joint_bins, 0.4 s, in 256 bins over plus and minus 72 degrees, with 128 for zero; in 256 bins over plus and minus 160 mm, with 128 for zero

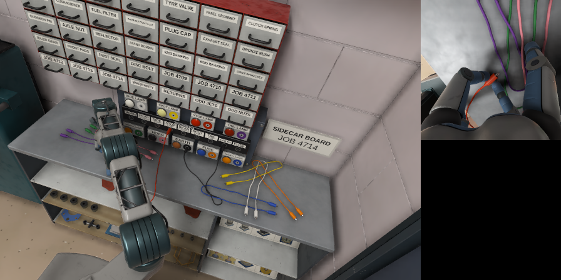R joints 24 -68 64 45 0 72 107, 599 303 718, 0 0 -100, 45 -89 0, 14, tips 0 -16 157, 97 0 156, 0 17 157, -109 0 150. Torso joints 439. Base. Camera -58 -232 1644, 70 12 -70, 30 -94 14

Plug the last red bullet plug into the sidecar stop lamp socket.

128 128 128 128 128 128 128 27 128 126 128 141 128 120 128 128 128 119 128 121 128 128 128 128
